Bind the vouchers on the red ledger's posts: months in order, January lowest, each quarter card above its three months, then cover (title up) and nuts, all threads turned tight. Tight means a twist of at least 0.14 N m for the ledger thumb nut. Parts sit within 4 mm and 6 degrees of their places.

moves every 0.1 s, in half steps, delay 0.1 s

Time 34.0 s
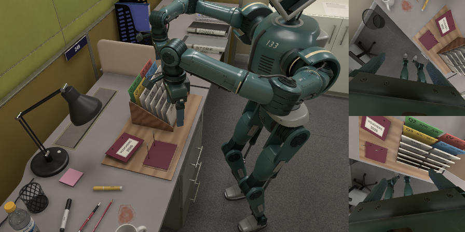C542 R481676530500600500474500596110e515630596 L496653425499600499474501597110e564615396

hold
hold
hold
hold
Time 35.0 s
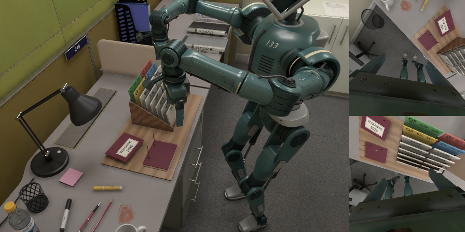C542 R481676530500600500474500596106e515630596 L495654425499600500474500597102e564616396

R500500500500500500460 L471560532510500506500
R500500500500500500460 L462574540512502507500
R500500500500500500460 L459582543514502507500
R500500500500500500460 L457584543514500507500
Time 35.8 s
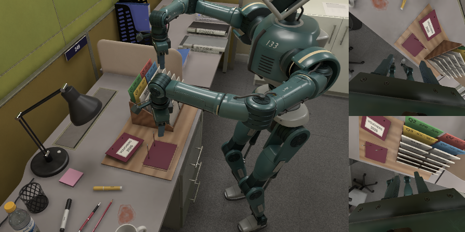C542 R481676530500600500474500596034e515630596 L479686442490598518477480595070e554633401

L459580543512500507500
L462572540512500507500
L467560533510500508500
L478542522507500504500
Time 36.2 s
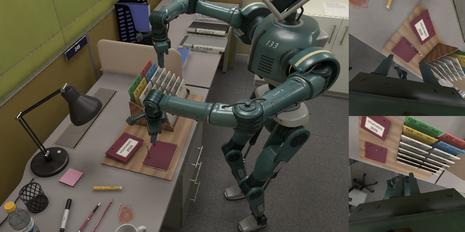C542 R481676530500600500474500596013e515630596 L471702451485595527478470593070e549643407

L489526513505500503500
L495510505
L498502500
hold
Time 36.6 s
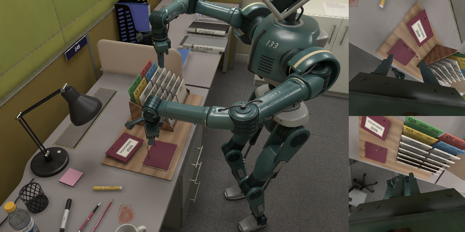C542 R481676530500600500474500596013e515630596 L468707453484594530479467592070e548648410

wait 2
R503502495498502499500 L500500500
R507504486491504496500
R514506474486508493500
R520504464479514489500e501506504
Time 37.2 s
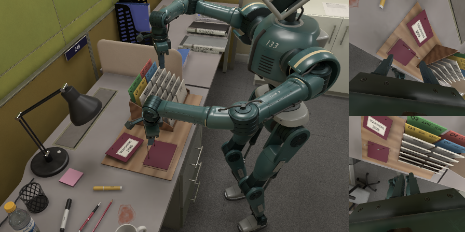C542 R482677528502600496476504597013e515631597 L468707453484594530479467592070e548648410

R526504455473518484500e504502507
R530502447469522481500e504506509 Le498494500
R534496438465526475500e505514511
R539486431460532471500e505514511
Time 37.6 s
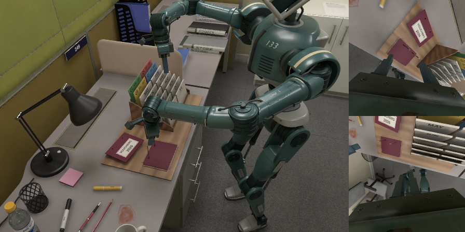C542 R488677518512596475492526596013e516632598 L468707453484594530479467592070e548647410

R540476427458538463500e505516511
R537464425456542455500e508512515
R533452424454548447500e508516515
R523438426454554439500e508518517 Le498500500
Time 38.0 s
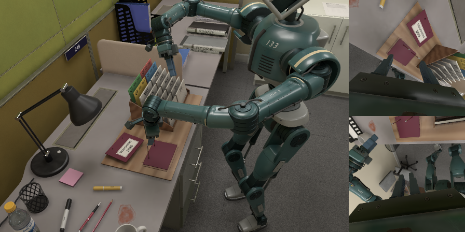C542 R496671502526577442531551581013e517635600 L468707454484594530479467592070e547647410

R511426434454558429500e510518516
R493420444456558420500e511520518
R473416455456562412500e510520516
R452422471459562405500e513520520
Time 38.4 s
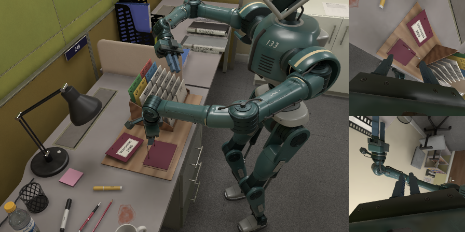C542 R497655488525537411584538539013e519639603 L468707454484594530479467592070e547646410

R435432487461562398500e512518518
R415446506462564392500e515522519
R403470524463564388500e515518519
R396498539464562385500
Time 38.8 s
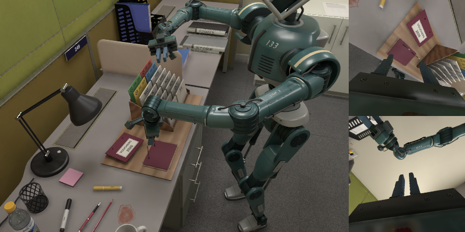C542 R482642487492502400594467492013e521643607 L468707453484594530479467592070e547647410

R397528552464562383500
R406556564466562385500
R421584573467562382500
R441606580472562385500
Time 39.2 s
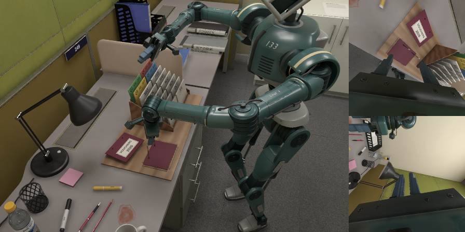C542 R461650499448505415526406479013e525646611 L468707454484594530479467592070e547647410

R468622582476560391500
R491630582481560398500e515514513
R507632579490558406500e512524507
R513628571501552418500e503528497
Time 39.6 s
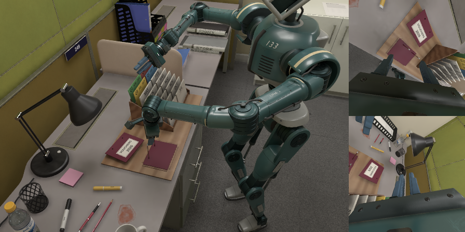C542 R456676516433543440445416502013e528648615 L468707453484594530479467592070e547647410

R517616560507540426500e498532490
R528604547508532432500e494536485
R542594537509524434500e496538484
R553580530508518438500e498538484
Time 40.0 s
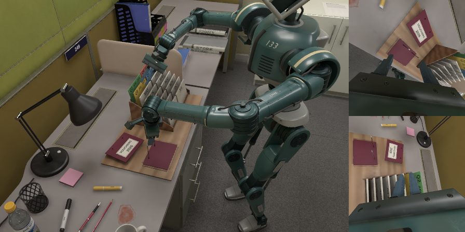C542 R461701528451578460413456520013e529655614 L468707454484594530479467592070e547647410

R557564521505512443500e501534487
R560554516502508448500e502530489
R556540511499506455500e504526493
R549528509499504463500e504522493
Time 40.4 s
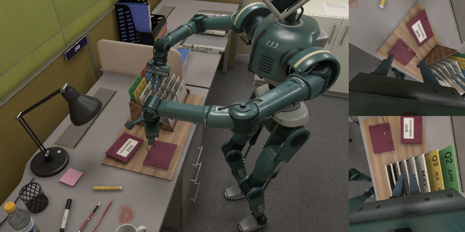C542 R473714533484592465404493527013e529663611 L468707453484594530479467592070e547647410

R541520507499502469500e502518493
R532514505501500477500e501514494
R521508503501500485500e501510496
R510502500500500492500
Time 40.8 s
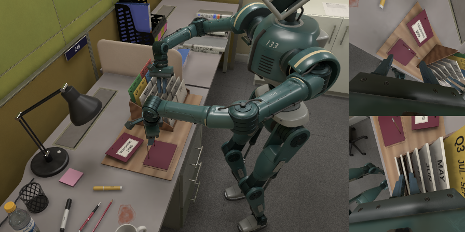C542 R481717534502594465405513528013e530667610 L468707454484594530479467592070e547647410

hold
R500500500
hold
hold
R504514499
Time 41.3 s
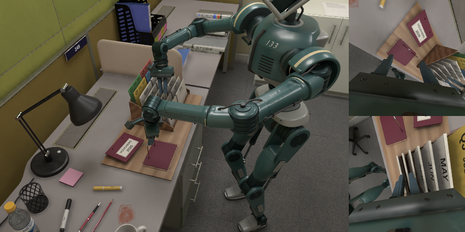C542 R482718534505594465405515529013e530667609 L468707453484594530479467592070e547647410

R506530499
R508538498
R508536498
R505522497
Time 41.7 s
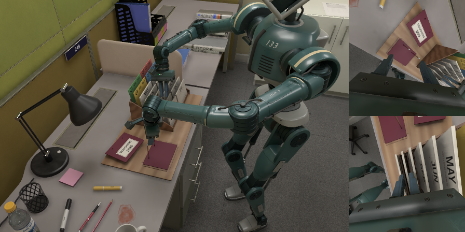C542 R484724534505594465405515529013e531669609 L468707454484594530479467592070e547647410

hold
R500500500
hold
R500502500
R502514500
R506526499
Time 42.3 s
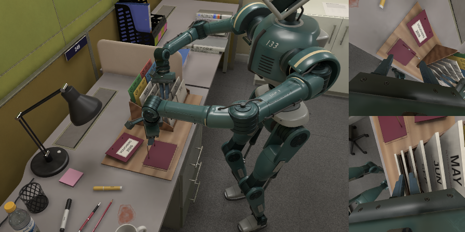C542 R484726534505594465405515529013e531670609 L468707454484594530479467592070e547647410

R508536498498498499500
R510538498497498497500
R508532498499500496500
R506522499499502494500
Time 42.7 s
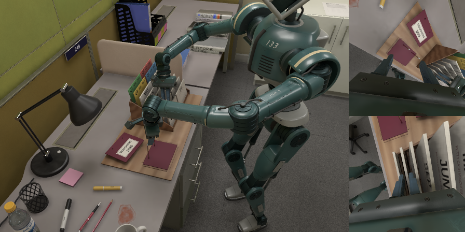C542 R486733533506593464405517527013e532673608 L468707454484594530479467592070e547647410

R504512499499500496500
hold
hold
R500500500500500500487
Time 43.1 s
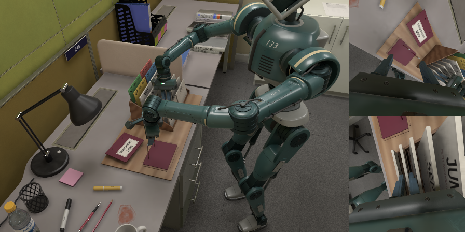C542 R487736533508593464406519528013e532674608 L468707454484594530479467592070e547647410

hold
hold
hold
hold
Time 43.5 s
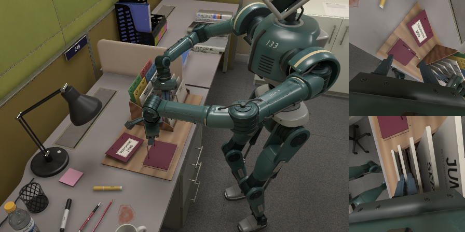C542 R487736533508593464406519528006e532674608 L468707453484594530479467592070e547647410

hold
R496484501
R494464501
R492436502501500506500
R494418499505500513500
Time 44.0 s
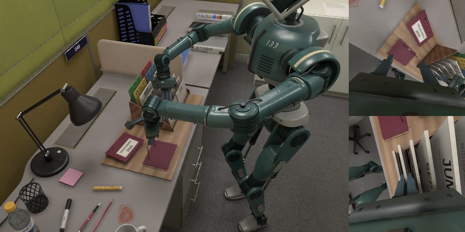C542 R486732533508593464406519528005e532673608 L468707454484594530479467592070e547647410

R497414495508500523500
R504426485509500531500
R508450473510500535500
R507472461510500535500
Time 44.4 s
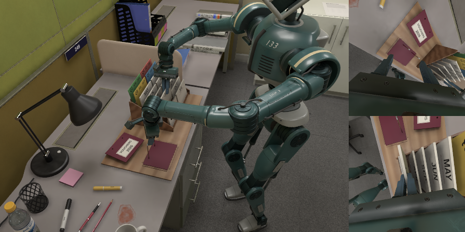C542 R485715532493595469404502528005e531667611 L468707453484594530479467592070e547647410

R507492451510500535500
R507502445511500536500
R509506444510500535500
R507508445510500535500
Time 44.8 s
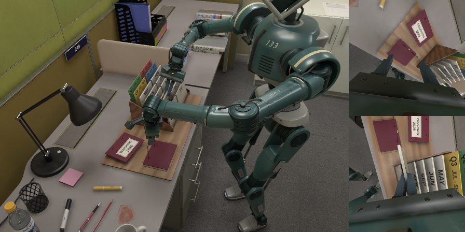C542 R487712522468592476407475527005e528670606 L468707453484594530479467592070e547647410

R505510445511500536500
R505510445511500536500e482530443
R504510448509500537500e485528438
R502512448511500536500
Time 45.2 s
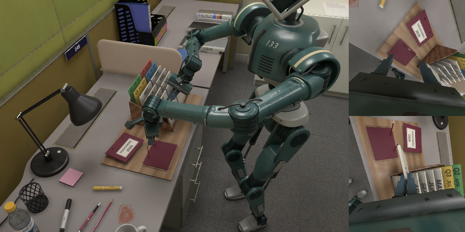C542 R488714510445582483417449524005e524676594 L468707454484594530479467592070e547647410

R502514448511500536500
R501516446511500536500
R501518446511500536500
R499518447511498536500
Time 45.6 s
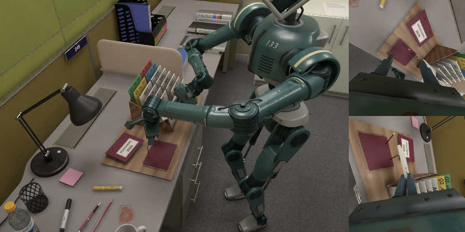C542 R489717499425565489434427520005e522683579 L468707454484594530479467592070e547647410

R497520447511498536500
R496520450510500535500
R494520450510500535500e509514428
R494522450511500536500e511512427
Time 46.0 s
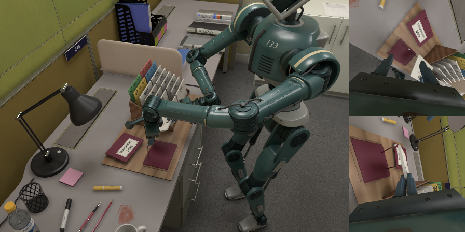C542 R488722487410543493456411513005e524689564 L468707454484594530479467592070e547647410

R492522450511500536500
R492524450510500535500
R493526452509498531500
R494528456508498525500
